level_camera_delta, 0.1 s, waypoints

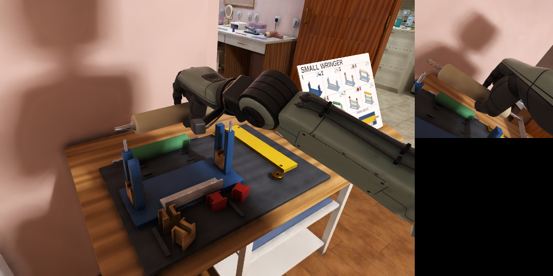R -50 251 544, -33 79 51, -43 -61 67, 22, tips 19 29 149, 20 84 150, 8 54 75, -13 51 67. Base. Camera 474, 1 51 86, 100 -2 0

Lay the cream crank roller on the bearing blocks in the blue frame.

R511512479497500498485t503532490i505469489m500500500r500500500 B500500500
